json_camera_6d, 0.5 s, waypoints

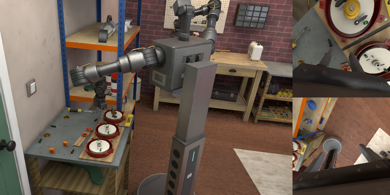R 245 -388 1972, -7 90 44, 77 -23 60, 110. L -325 116 1685, -13 85 51, 60 48 -64, 51. Base. Camera 949, 7 -90 -44
{"right": {"position": [0.245, -0.388, 1.972], "rotation": [-0.633, -0.381, 0.674, 0.771, -0.228, 0.595], "gripper": 0.110}, "left": {"position": [-0.325, 0.116, 1.685], "rotation": [0.788, -0.227, 0.572, 0.602, 0.477, -0.640], "gripper": 0.051}, "base": [0.000, 0.000, 0.000]}

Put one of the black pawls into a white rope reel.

{"right": {"position": [0.245, -0.389, 1.972], "rotation": [-0.633, -0.380, 0.674, 0.770, -0.228, 0.596], "gripper": 0.110}, "left": {"position": [-0.353, 0.108, 1.719], "rotation": [0.992, 0.121, -0.044, -0.094, 0.454, -0.886], "gripper": 0.051}, "base": [0.000, 0.000, 0.001]}
